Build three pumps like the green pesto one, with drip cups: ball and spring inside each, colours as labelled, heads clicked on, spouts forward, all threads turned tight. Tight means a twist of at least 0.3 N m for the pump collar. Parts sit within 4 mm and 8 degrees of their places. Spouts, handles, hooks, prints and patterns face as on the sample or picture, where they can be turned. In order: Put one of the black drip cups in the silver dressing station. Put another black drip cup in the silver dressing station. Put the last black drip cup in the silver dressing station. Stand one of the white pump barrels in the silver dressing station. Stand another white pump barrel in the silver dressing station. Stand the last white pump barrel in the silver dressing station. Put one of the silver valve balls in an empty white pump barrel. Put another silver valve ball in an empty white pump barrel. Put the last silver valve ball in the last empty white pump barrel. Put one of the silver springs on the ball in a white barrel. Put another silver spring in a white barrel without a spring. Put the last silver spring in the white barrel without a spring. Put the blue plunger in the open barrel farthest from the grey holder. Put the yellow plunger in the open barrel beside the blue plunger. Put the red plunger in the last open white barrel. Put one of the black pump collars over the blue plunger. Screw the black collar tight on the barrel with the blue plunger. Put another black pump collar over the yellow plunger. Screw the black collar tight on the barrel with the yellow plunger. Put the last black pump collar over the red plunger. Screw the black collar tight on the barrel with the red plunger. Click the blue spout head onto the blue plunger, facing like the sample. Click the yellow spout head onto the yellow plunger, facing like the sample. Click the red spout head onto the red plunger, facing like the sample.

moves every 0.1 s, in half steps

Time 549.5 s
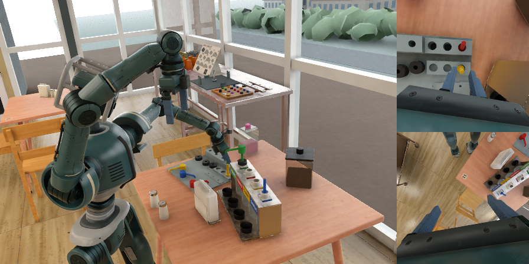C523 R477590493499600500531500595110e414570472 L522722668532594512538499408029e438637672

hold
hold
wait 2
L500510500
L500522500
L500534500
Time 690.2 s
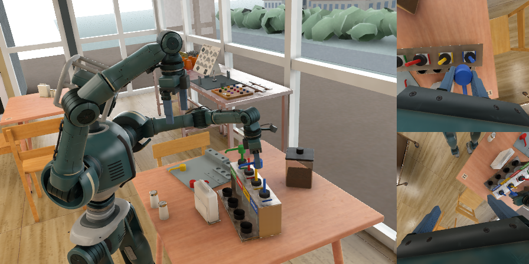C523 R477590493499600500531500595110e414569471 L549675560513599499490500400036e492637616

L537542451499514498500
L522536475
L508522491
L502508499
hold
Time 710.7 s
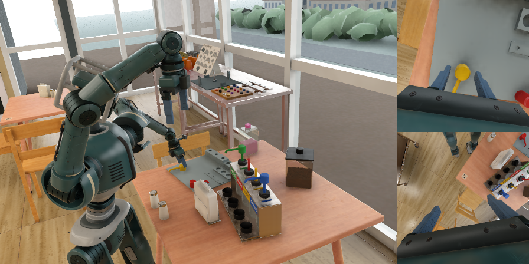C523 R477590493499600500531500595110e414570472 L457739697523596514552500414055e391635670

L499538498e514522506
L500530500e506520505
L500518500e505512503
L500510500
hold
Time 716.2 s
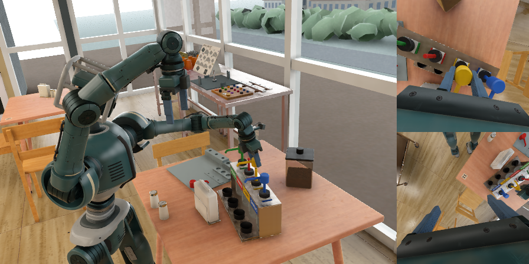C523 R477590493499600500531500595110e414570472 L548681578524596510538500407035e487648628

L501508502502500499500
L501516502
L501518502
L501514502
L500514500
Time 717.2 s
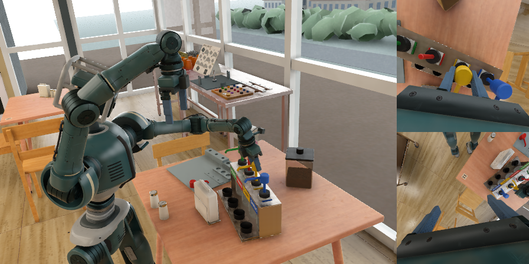C523 R477590493500600500531500595110e414570472 L548686579526596510538500408035e487650628

L502524501
hold
hold
L502530501502502499500
L502536501501500498500
L503542503497496503500
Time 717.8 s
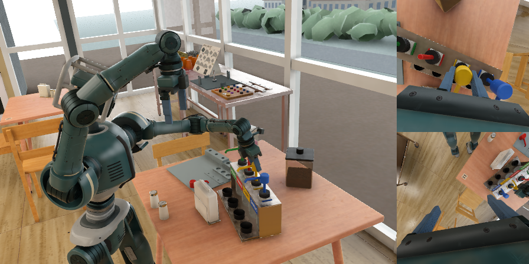C523 R476589493500600500531500595110e414570472 L548687579529595511538499407035e486651629

L505546503494496508500
L505548503498504513500
L505550503504512513500
L505548503509510510500
L505544503509504503500
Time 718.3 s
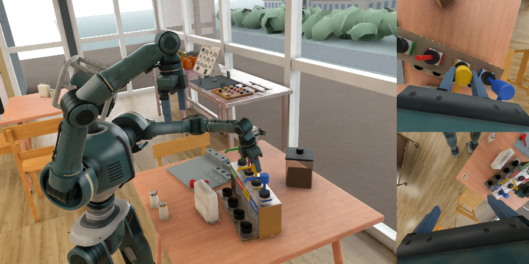C523 R476589493500600500531500595110e414570472 L548688579525596510535500406035e487651628

L505546503504494499500
L505546503499488496500
L505546503496490499500
L505546503494494506500
L505546503498500513500
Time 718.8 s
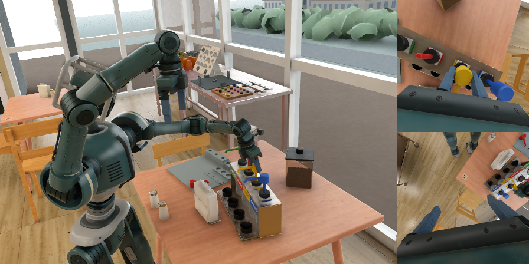C523 R476589493500600500531500595110e414570472 L548688579527596510540498408035e486651629

L505546503500506515500
L505546503503506510500
L502546501503504503500
hold
hold
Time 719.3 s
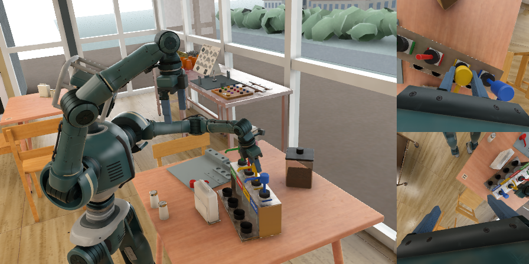C523 R476589493500600500531500595110e414570472 L548688579526596510538499408035e486651628

hold
L501530502501502504500
L498516501501502502500
L498508501
L498502501
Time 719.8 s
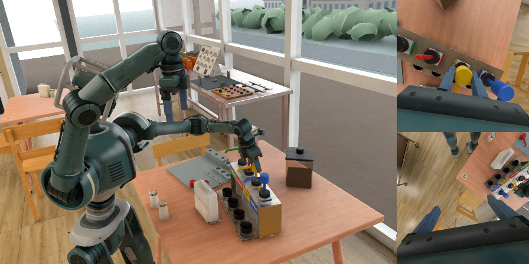C523 R477590493499600500531500595110e414570472 L548688579526596510538499407035e486651629

L498498501
L500494500
hold
hold
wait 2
L498502501
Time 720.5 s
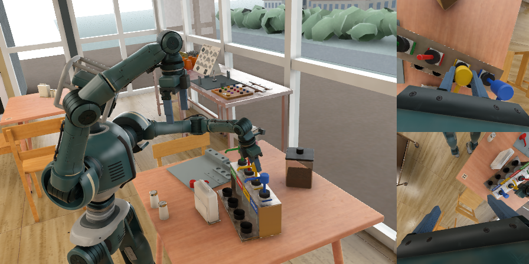C523 R477590493499600500531500595110e414570472 L548687579525596510537500407035e486651629

L498504501500500500514
hold
L500504500
hold
L500498500
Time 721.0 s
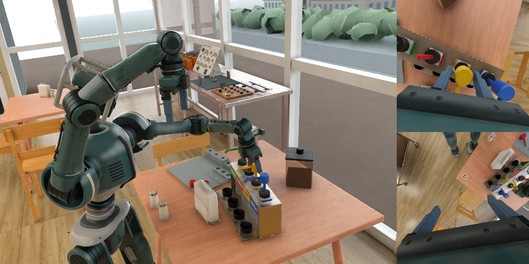C523 R477590493499600500531500595110e414570472 L548688579525596510537500407049e486651629

L500482500
L500462500500500500506
L497434503
L486414510501500502500
L466420531e490456530
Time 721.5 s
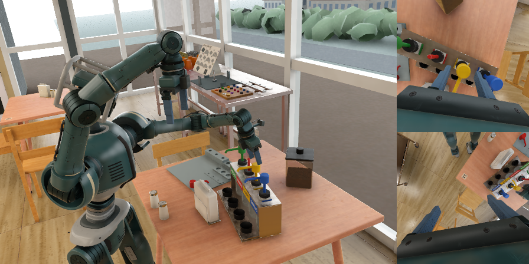C523 R477590493499600500531500595110e414570472 L547675580525596510537500407055e487646628

L444444555499502504500e472460561
L427476570498502507500e452480584
L419502577497502509500
L417522578497502509500
L419532577499504509500
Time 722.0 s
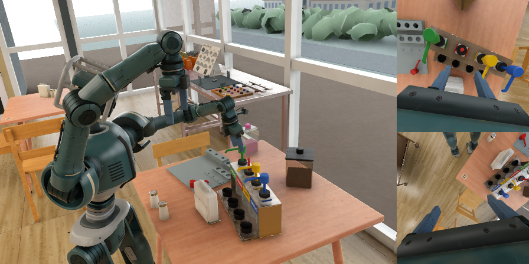C523 R477590493499600500531500595110e414570472 L529669597520598507536500407055e475641648

L418540575499504509500
L420546574499502509500
L422552572496502507500
L423556569496502507500
L426558566499504509500
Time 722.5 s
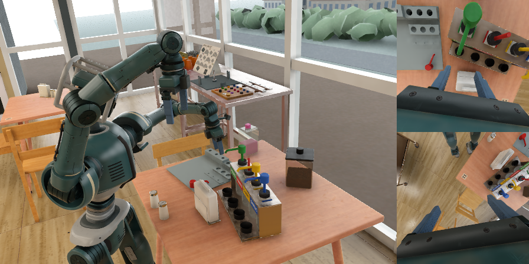C523 R477590493499600500531500595110e414570472 L508681616514599505533499406055e449639667

L428560566499504509500
L430564565499504509500
L431568563498502507500
L435572560496502507500
L436574557496502507500
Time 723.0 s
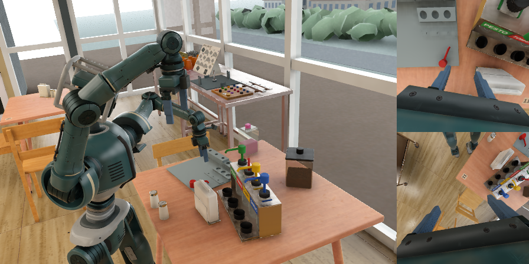C523 R477590493499600500531500595110e414570472 L490699633508600502531500405055e425629674

L439580554499502509500e451478503
L442584551499504509500
L451590546498504507500
L456594541498502507500
L469588528
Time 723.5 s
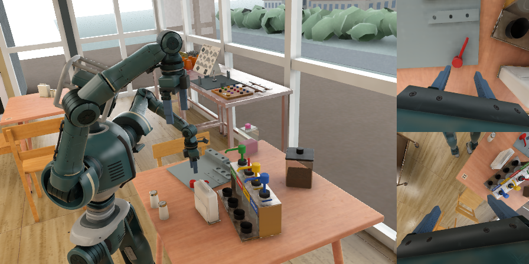C523 R477590493499600500531500595110e414569472 L475722646501600500528500404055e419625674

L480576517499502502500
L492552507
L499528502
hold
hold
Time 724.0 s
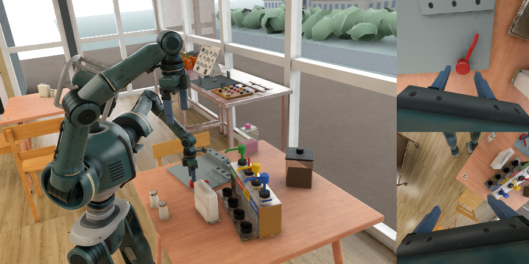C523 R477590493499600500531500595110e414569472 L473734649500600500527500404055e424627674

hold
L500500500
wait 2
L500510500
L500522500
L500534500
L498540501502500499488
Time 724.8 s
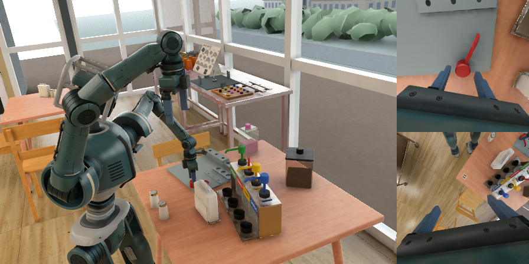C523 R477590493499600500531500595110e414569472 L473738649500600500527500404055e427629673

L499536498
L500528500
L500516500
L500508500
hold
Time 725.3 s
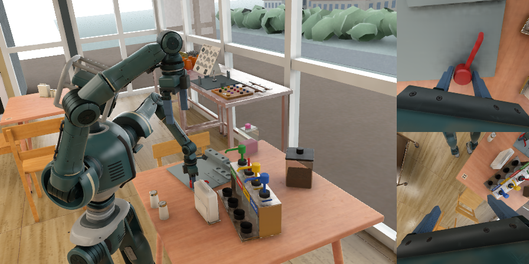C523 R477590493499600500531500595110e414569472 L473744649500600501527501404043e431632673

hold
L500500500500500500487
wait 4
L500500500500500500492
hold
hold
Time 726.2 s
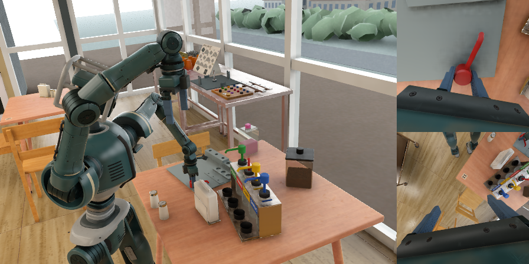C523 R477590493499600500531500595110e414569472 L473744649500600501527501404036e431632673

L500488500
L499474498500498500500e480494502
L496462493500494500500
L493456483500490500500
L496450478500480500500
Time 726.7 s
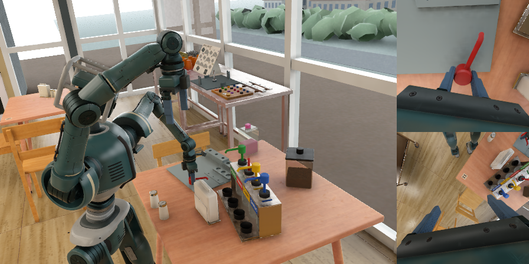C523 R477590493499600500531500595110e414570472 L472737647500600501531501405036e426629674

L497450476501468502500
L498454473501462502500
L502458472500462500500
L507460475500462500500
L509462474500462500500
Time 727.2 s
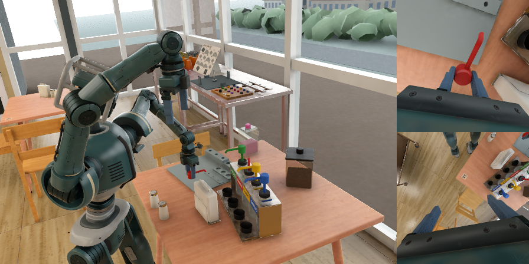C523 R477590493499600500531500595110e414570472 L472725640500600501560501420036e422627674

L508462472500462500500
L510462472500462500500e498512501
L512464471500462500500
L514466471500462500500
L517466472500460500500
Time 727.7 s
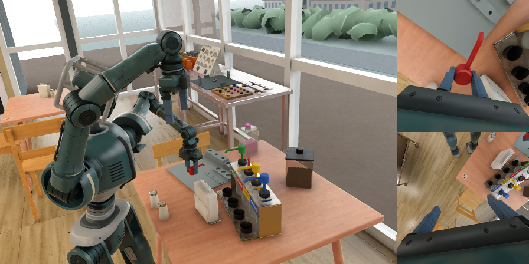C523 R477590493499600500531500595110e414570472 L475715633500600501584501445036e422629674

L518466471500460500500
L520466471500462500500
L520468469500462500500
L520470471500462500500
L522470470500462500500
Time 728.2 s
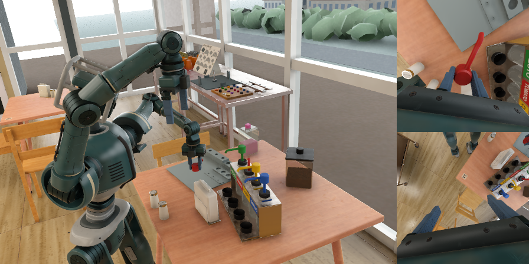C523 R477590493499600500531500595110e414570472 L480707625499600501598501478036e428632674

L525470472500460500500
L525470472500460500500
L525472472500462500500
L525472472500462500500
L527472471500460500500
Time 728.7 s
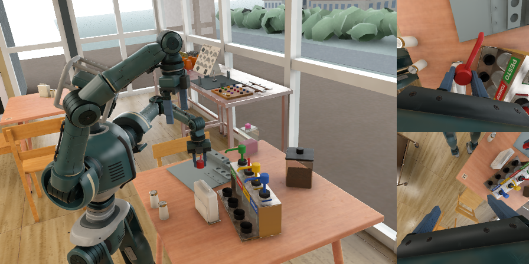C523 R477590493499600500531500595110e414570472 L487699617499600500599501514036e437636672

L529474470500460500500
L531474472499462498500
L531474472499462498500
L529476472500462500500
L532476474500462500500
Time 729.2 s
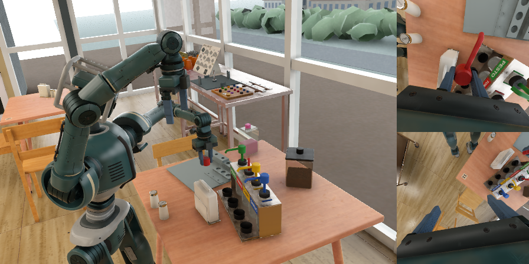C523 R477590493499600500531500595110e414570472 L494692609499600500588501548036e448640668

L534476473500462500500
L534476473500460500500
L534478475500460500500e540500480
L535480477499462498500
L537480476499462498500
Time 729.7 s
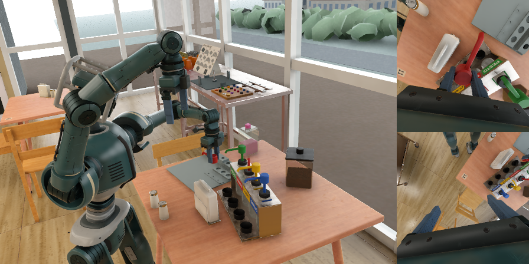C523 R477590493499600500531500595110e414570472 L503686603499600499566501575036e459641662

L537480476500462500500
L539480478500462500500
L542482479500462500500
L542484481499460498500
L543484483501460498500
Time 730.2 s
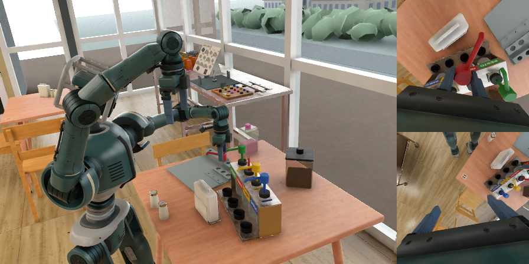C523 R477590493499600500531500595110e414570472 L514681597499600499535501594036e469642654

L543486485502462499500
L544488487500462500500
L546490492499462498500
L547492496499462498500
L548494500500462500500
